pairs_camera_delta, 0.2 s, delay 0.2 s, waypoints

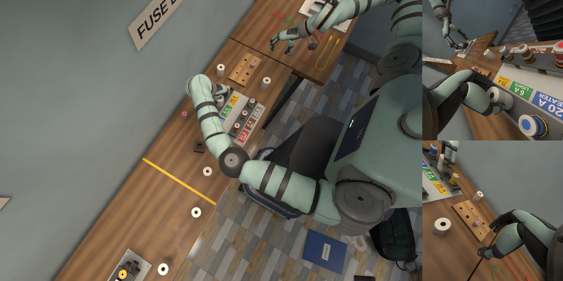R 293 -388 869, -2 30 95, -93 -36 9, 47, tips 12 10 105, 18 69 106, 3 69 106. L 38 -178 875, -2 29 96, -79 59 -19, 29, tips 14 -18 104, 18 -59 105, 3 -59 105. Base. Camera 860, 2 -30 -95

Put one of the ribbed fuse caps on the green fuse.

R: position x=+0 y=+1 z=-1 rotation rx=+0.1 ry=+0.0 rz=+0.0 grip=+1 thumb thumb_x=+0 thumb_y=+0 thumb_z=+0 index index_x=+0 index_y=+0 index_z=+0 middle middle_x=+0 middle_y=+0 middle_z=+0 | L: position x=+0 y=+0 z=+1 rotation rx=-0.4 ry=-2.0 rz=-6.5 grip=+6 thumb thumb_x=+0 thumb_y=+4 thumb_z=+0 index index_x=+0 index_y=-2 index_z=+0 middle middle_x=+0 middle_y=-2 middle_z=+0 | base forward=+0 left=+0 turn_left=+0.0
